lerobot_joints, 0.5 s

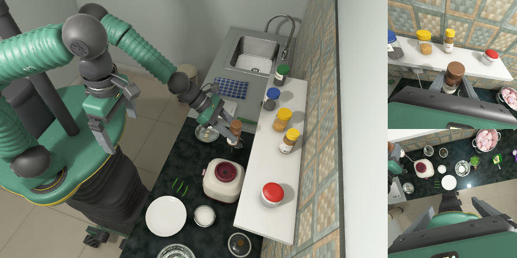R joints 26 2 43 71 -1 107 17, 379 -111 729, 0 0 -100, 0 -100 0, 110. L joints -19 15 -11 111 -12 1 15, 653 112 545, 81 -9 -58, -11 -99 0, 42. Torso joints 915. Camera 671 -418 1221, -19 59 -79, 95 30 0
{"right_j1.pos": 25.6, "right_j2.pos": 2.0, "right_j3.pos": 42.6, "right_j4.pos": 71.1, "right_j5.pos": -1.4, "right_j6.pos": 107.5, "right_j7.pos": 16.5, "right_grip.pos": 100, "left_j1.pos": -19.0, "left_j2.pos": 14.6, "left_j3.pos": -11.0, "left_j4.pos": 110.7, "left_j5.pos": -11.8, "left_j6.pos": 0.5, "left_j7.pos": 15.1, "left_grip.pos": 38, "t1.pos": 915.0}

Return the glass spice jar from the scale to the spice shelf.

{"right_j1.pos": 25.5, "right_j2.pos": 1.9, "right_j3.pos": 42.6, "right_j4.pos": 71.1, "right_j5.pos": -1.4, "right_j6.pos": 107.5, "right_j7.pos": 16.7, "right_grip.pos": 100, "left_j1.pos": -23.0, "left_j2.pos": 37.7, "left_j3.pos": -15.0, "left_j4.pos": 70.5, "left_j5.pos": -6.9, "left_j6.pos": 18.9, "left_j7.pos": 19.4, "left_grip.pos": 29, "t1.pos": 915.0}
